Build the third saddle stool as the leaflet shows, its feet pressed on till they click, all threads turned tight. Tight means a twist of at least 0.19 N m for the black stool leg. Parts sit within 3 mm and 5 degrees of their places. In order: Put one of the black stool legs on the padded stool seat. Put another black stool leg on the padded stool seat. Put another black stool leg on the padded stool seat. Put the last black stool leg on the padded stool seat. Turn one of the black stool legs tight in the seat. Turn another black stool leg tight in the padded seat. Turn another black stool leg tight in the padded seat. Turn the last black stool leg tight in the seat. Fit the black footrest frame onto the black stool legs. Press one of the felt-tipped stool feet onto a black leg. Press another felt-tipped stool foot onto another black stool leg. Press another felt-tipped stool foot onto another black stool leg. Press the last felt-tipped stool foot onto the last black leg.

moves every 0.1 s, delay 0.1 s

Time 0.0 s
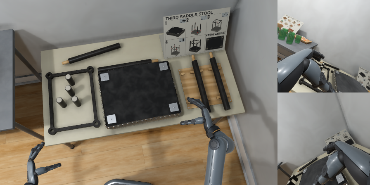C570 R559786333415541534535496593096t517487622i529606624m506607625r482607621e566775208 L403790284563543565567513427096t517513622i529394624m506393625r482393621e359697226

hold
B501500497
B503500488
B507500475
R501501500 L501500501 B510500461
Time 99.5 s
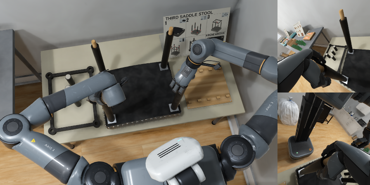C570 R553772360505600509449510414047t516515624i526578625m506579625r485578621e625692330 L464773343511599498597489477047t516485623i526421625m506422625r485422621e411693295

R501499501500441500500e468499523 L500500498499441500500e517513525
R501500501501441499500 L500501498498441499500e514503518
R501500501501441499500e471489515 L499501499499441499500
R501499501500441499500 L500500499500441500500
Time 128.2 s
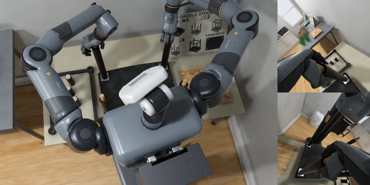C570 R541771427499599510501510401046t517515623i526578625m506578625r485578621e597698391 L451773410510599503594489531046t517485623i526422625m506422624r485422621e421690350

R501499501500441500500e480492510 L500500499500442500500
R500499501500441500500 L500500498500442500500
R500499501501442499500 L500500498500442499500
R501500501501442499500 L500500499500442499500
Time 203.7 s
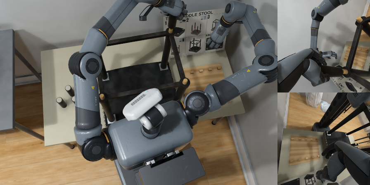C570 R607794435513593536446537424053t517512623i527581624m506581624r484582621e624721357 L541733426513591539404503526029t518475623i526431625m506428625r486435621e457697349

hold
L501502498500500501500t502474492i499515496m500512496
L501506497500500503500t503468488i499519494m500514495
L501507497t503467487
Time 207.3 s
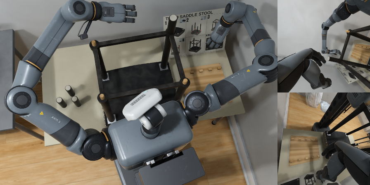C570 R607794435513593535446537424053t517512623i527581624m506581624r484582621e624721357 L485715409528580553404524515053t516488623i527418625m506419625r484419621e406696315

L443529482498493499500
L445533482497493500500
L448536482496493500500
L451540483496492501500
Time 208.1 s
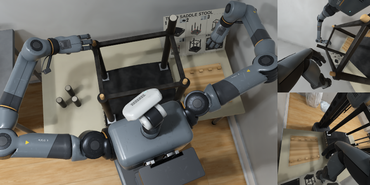C570 R607794435513593536446537424053t517512623i527581624m506581624r484582621e624721357 L439745393517585551403524491053t516488623i527418625m506419625r484419621e391713284

L467553486493492504500
L469556487493492505500
L473557488493493505500e500504495
L476559488493493505500
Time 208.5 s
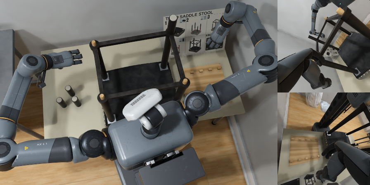C570 R607794435513593536446537424053t517512623i527581624m506581624r484582621e624721357 L424769387505590544404517478053t516488623i527418625m506419625r484419621e390718277

L479559489493494505500
L481562489493494504500
L483562490493494504500
L486563491494495504500
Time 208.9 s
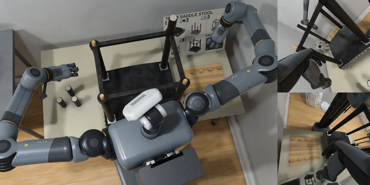C570 R607794435513593536446537424053t517512623i527581624m506581624r484582621e624721356 L413799380495594533406506466053t516488623i527418625m506419625r484419621e389721280

L489563492496496503500
L490564492497497502500
L492562493
L494560494500500501500
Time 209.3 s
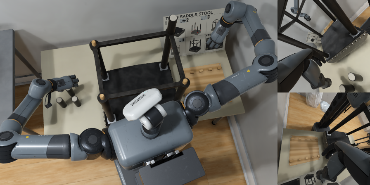C570 R607794435513593536446537424053t517512623i527581624m506581624r484582621e624721356 L408827377490596526408501461053t516488623i527418625m506419625r484419621e387729289

L496552496e497525517
L498543497e498523512
L500532499
L500523499
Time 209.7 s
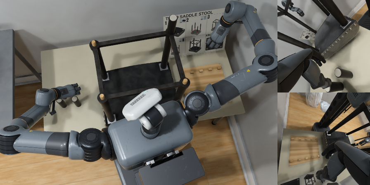C570 R607794435513592536446537424053t517512623i527581624m506581624r484582621e624720357 L407846375489596527408500462053t516488623i527418625m506419625r484419621e386738294

L499513500
L500506500
hold
L500500500
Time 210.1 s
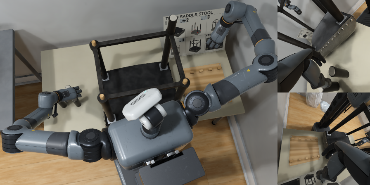C570 R607794435513593536446537424053t517512623i527581624m506581624r484582621e624720357 L407854375489596527408500462053t516488623i527418625m506419625r484419621e386743295

L500500500
hold
hold
L500506498
L500512497
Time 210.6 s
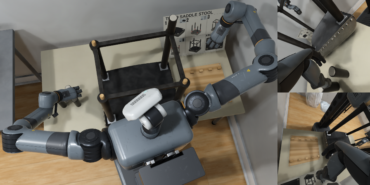C570 R607794435513593536446537424053t517512623i527581624m506581624r484582621e624720357 L407854375489596527408500462053t516488623i527418625m506419625r484419621e386743295

L500516497
L500518498t500497500i500503500m500503500r500503500
L500520498t501496500i500502500m500501500
L500519498t501490499i500505499m500503499r500505500
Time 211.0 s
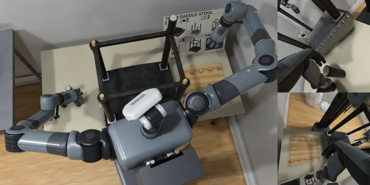C570 R607794435513593536446537424053t517512623i527581624m506581624r484582621e624720357 L407861373489596527408500462050t516487623i527420625m506420625r484420621e386748296

L501516499t500496500i500504500m500504500r500504500
L500513499t500497500i500505500m500505500r500505500
L500508500t500498501i500504501m500504501r500505500
Lt500497500i500505500m500505500r500506500
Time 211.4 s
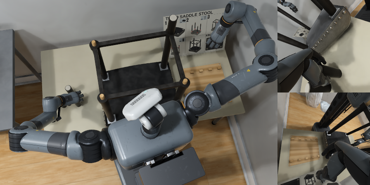C570 R607794435513593536446537424053t517512623i527581624m506581624r484582621e624720357 L407868373489596527408500462038t517480623i526426625m506425625r485426621e387754297

Lt500497500i500505500m500505500r501506500
Lt500496500i499506500m500505500r501506500
Lt500501500i500505500m500500499r501506500
Lt500499500i500501500m500501500
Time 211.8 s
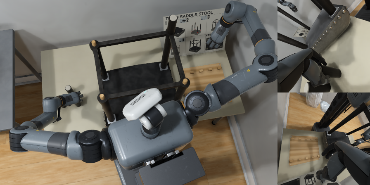C570 R607794435513593536446537424053t517512623i527581624m506581624r484582621e624720357 L407868373489596527408500462032t517479624i525431625m506428625r486434621e387754297

Lt501490498i500504499m500503499r500502500
L500499500t501481496i499508498m500506499
L500496500t501483496
L500493500t501484496i499510497m500507498r500501500
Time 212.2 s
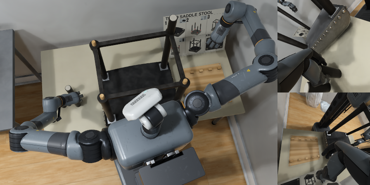C570 R607794435513593536446537424053t517512623i527581624m506581624r484582621e624720357 L407868373489596527408500462030t517476623i525431625m506428625r486436621e387754297

L500487500m500508498
L500483500
L500480500t502483496
L500481500t502480495i499511497m500508497
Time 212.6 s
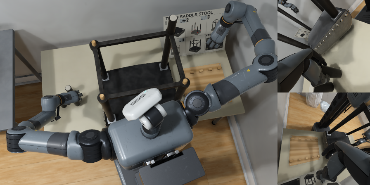C570 R607794435513593536446537424053t517512623i527581624m506581624r484582621e624720357 L407862373489596527408500461029t516476623i525432624m506429625r486437621e386750296

L501489500t503478494i499512497m500509497
Lt503477493i499513496
hold
L499500500
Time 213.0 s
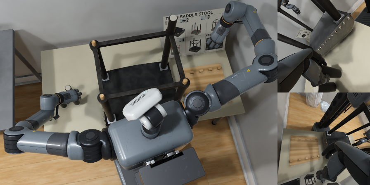C570 R607794435513593536446537424053t517512623i527581624m506581624r484582621e624720357 L407858373489596527408500461029t516476623i525432624m506429625r486437621e386746295

L500497500500500501500
L500483500500503503500
L500466502500508504500
L500449505499511506500
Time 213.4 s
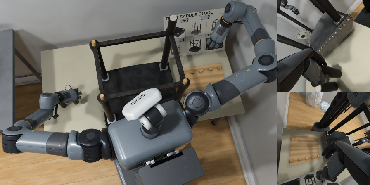C570 R607794435513593536446537424053t517512623i527581624m506581624r484582621e624720357 L407853373487595527406498465029t516476623i525432624m506429625r486437621e386744295

L501440506499513507500
L502435507499514507500
L504435507499515507500
L505434508500515507500e505479488
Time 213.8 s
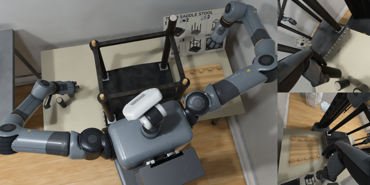C570 R607794435513593536446537424053t517512623i527581624m506581624r484582621e624720357 L408824377483594531402486487029t516476623i525432624m506429625r486437621e387724291

L507434508500514507500
L510435507500514506500
L513435508501515505500
L516436507501515505500
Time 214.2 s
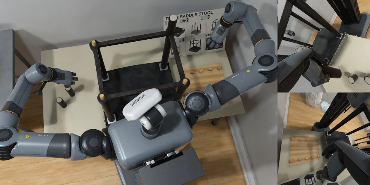C570 R607794435513593536446537424053t517512623i527581624m506581624r484582621e624721356 L411799380481592535403478505029t516476623i525432624m506429625r486437621e389719287

L519436506501515505500
L522437504501515504500
L526439504502514504500e506483507
L530441503502514503500e507482510
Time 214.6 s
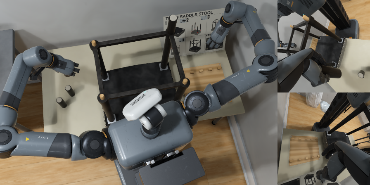C570 R607794435513593536446537424053t517512623i527581624m506581624r484582621e624721356 L421769383484589542408470527029t516476623i525432624m506429625r486437621e392712288

L534443501501515502500e507483513
L537446500501515501500t504478494m500510497e508483514
L539448500502514501500
L543452498501514500500
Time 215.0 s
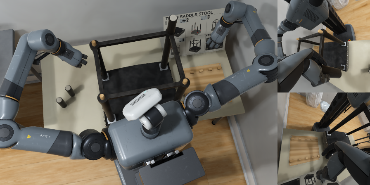C570 R607794435513593536446537424053t517512623i527581624m506581624r484582621e624721357 L435748383491588547416468544029t517476623i525432624m506429625r486437621e394706292

L547456496500514500500
L550459495500514499500
L553463494500514498500
L556468492499513498500e519481522
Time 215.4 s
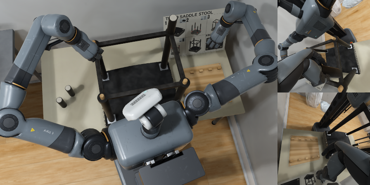C570 R607794435513593536446537424053t517512623i527581624m506581624r484582621e624721357 L459727381503588548428468562029t518476623i525432624m506429625r486437621e401697304

L558473491499513498500e522480522
L559478490498512497500e523483524
L561482489497512497500e525485526
L561487489497512497500e528487526
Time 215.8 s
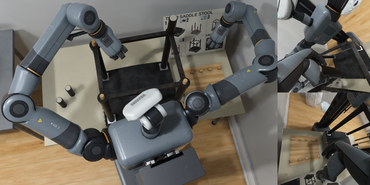C570 R607794435513592536446537424053t517512623i527581624m506581624r484582621e624721357 L482718377513589544439472574029t518476623i525432624m506429625r486437621e409690311

L562492488496511497500e530489527
L563496487496511497500e532491527
L563501487495511497500e535493527
R500500500 L562506486494510497500
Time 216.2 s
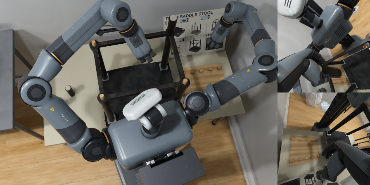C570 R607794435513592536446537424053t517512623i527581624m506581624r484582621e624721357 L510715372523591535452479585029t518476623i525432624m506429625r486437621e422685323

L561510486494510497500
L559515487494510497500
L556520487493510498500
L548523489493509498500
